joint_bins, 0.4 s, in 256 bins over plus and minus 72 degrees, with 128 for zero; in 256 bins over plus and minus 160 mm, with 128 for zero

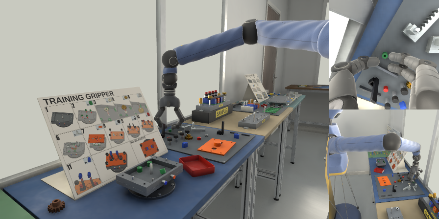R joints 106 37 -119 90 -70 12 -67, 851 -289 22, 0 1 -100, -88 -47 -1, 20, tips 0 -23 158, 15 20 160, -15 21 160. Torso joints 663. Base. Camera 185 646 342, 59 -79 -19, -80 -60 -1

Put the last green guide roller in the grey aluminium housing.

127 128 128 129 129 126 130 35 128 128 128 128 128 128 128 128 128 128 128 128 128
